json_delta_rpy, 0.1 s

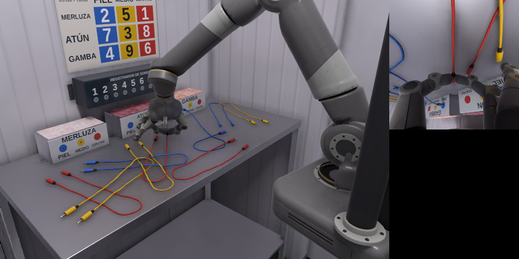R 645 178 32, 40 -22 -89, 57 82 5, 4, tips 0 -15 159, 30 109 169, 0 11 161, -30 105 172. Base. Camera -266 682 475, 76 -52 -39, -58 -82 -2

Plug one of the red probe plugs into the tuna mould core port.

{"arm": {"position": {"x": 3.1, "y": -3.4, "z": 8.0}, "rotation": {"roll": 2.2, "pitch": -0.9, "yaw": 3.4}, "grip": 0.00, "index": {"index_x": 0.0, "index_y": -2.4, "index_z": 1.3}, "ring": {"ring_x": 0.0, "ring_y": -1.3, "ring_z": 0.1}}}
